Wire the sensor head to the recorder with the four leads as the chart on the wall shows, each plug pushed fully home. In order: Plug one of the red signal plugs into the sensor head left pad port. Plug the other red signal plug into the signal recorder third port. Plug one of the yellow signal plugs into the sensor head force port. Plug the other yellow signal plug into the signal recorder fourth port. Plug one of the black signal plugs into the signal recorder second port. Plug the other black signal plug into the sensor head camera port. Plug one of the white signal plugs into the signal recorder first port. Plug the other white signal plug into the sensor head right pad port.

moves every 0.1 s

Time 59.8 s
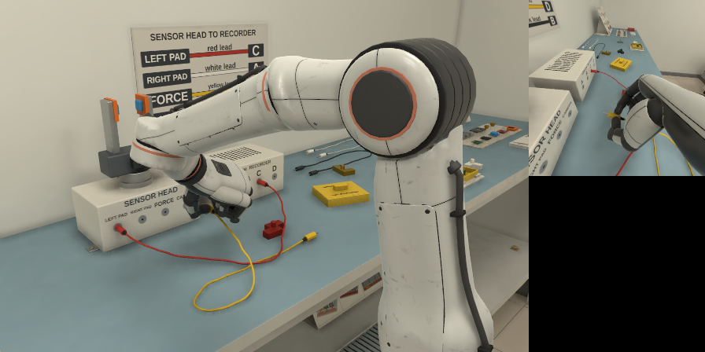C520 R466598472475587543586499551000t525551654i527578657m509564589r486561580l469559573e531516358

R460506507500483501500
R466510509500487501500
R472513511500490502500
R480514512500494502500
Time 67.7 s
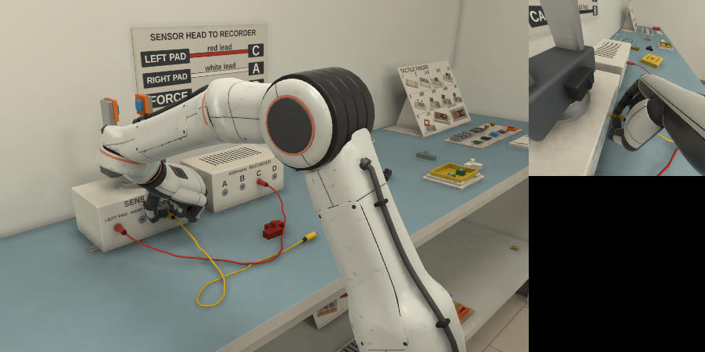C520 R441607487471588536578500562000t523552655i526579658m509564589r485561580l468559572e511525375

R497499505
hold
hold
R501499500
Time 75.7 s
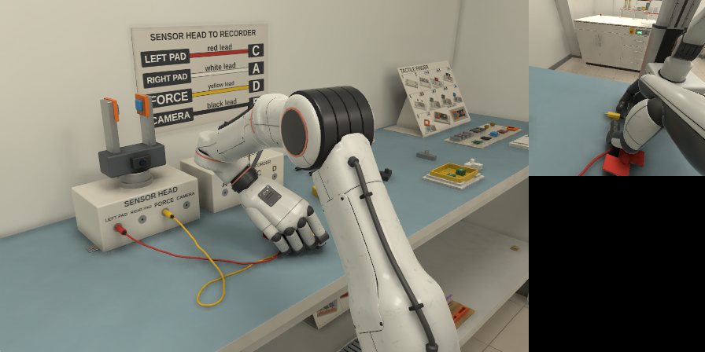C520 R521619478540586531561500421010t525544654i525589656m509562605r486557594l470555585e517533395

R501499499t500503500i500498500
Rt499505500i500496500
hold
Ri501495500
R500499499t500502500i501495500
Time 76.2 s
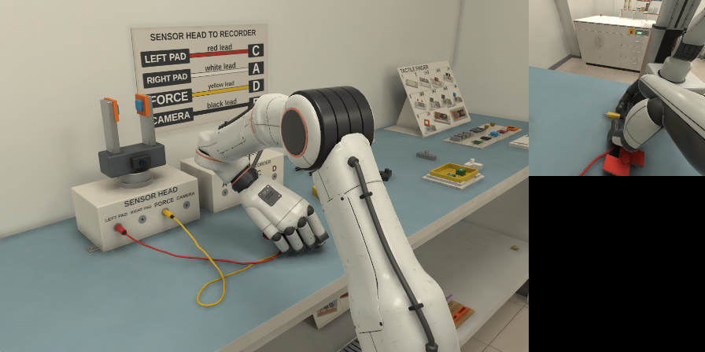C520 R521619478540586531561500421004t524548654i525585656m509562605r486557594l470555585e517533395

Rt500502500
Rt500503500i500495500
Rt500503500i500495500
Rt500499500i499500500
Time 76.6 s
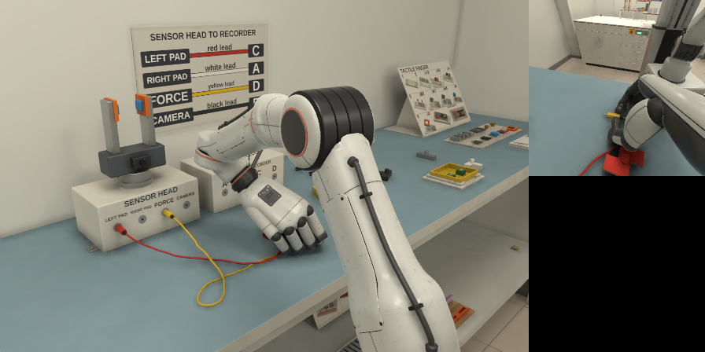C520 R521619478540586531561500421000t524550655i526581657m509562605r486557594l470555585e517533395

Rt500502498i500498498m500500499r500500499l500500499
Rt501505497i501495497m500500496r500500496l501500496
Rt501508496i501493496m500500495l501501496
Rt501506498i501495498m500500495r500500496l502501496
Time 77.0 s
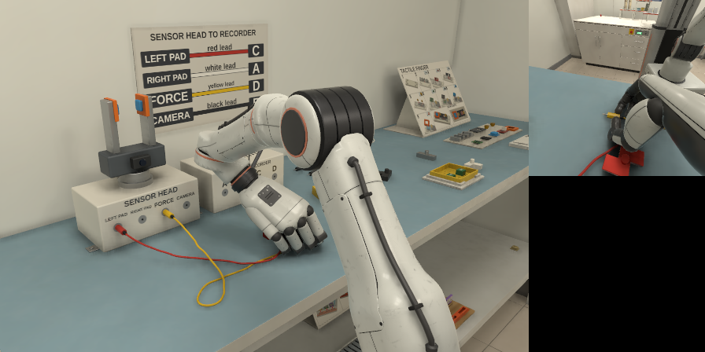C520 R521619478540586531561500421000t525551654i526579656m509562601r486557591l470555582e517533395

Rt500504499i500497499m500500495r500500496l501501496
Rt500503499m500500496r500500496
Rt500503499m500500496r500501496l500501497
Rm500500496r500501496l500501497
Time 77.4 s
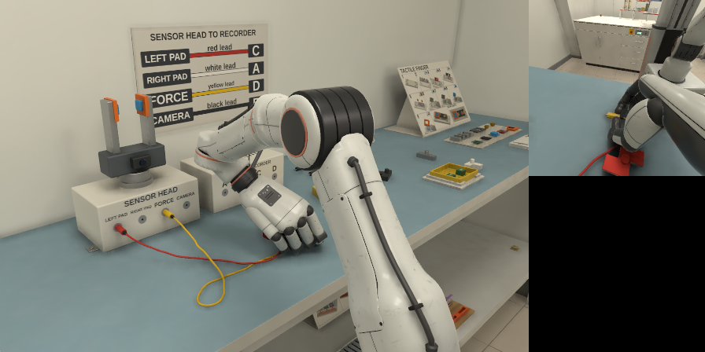C520 R521619478540586531561500421000t524551654i526580656m509562596r486557586l470557578e517533395

Rm500500496l500501497
Rm500501497r500501497l500501498
R501498499
R501491501r499502498l500501499
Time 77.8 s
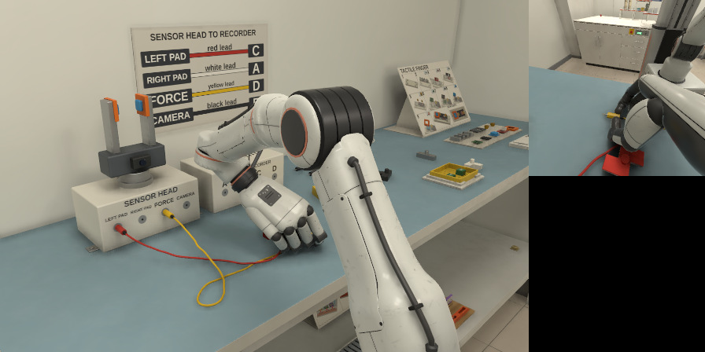C520 R521619478540586531561500421000t524551654i526580656m510563592r486558583l470558575e517533395

R501483504
R500476507500499500500
R500472510501496500500
R501473512501491501500r500501499
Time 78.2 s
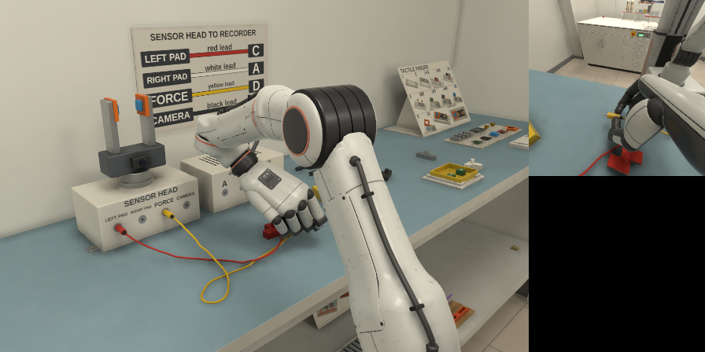C520 R520609481539586533563501423000t524551654i526580656m510563592r485559581l469559574e518532395

R502477513501486501500t501504499i501496498m500501499l500500499
R502481514501483501500m500501498r500501498
R501485516502482501500r500501499
R500488518502482501500t500504498
